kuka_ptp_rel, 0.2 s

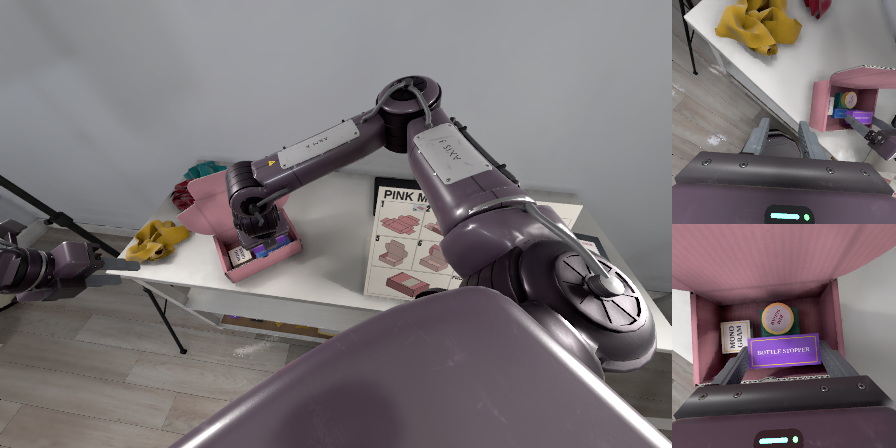R joints 96 24 -109 104 -69 -23 -10, 517 -65 78, 41 -2 -91, -4 -100 0, 93. L joints 87 63 -83 101 -70 9 -51, 536 232 165, 22 -38 -90, -5 -93 38, 41. Torso joints 687. Base. Head -33 53. Camera 119 -38 610, 51 -33 -80, -54 -84 0

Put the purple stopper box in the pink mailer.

R: PTP_REL {A1 -2.84, A2 -1.02, A3 -1.57, A4 -2.23, A5 2.76, A6 -1.98, A7 -1.64}
R: GRIP(81.0)
L: PTP_REL {A1 -0.01, A2 0.03, A3 0.01, A4 0.05, A5 0.01, A6 -0.01, A7 0.02}
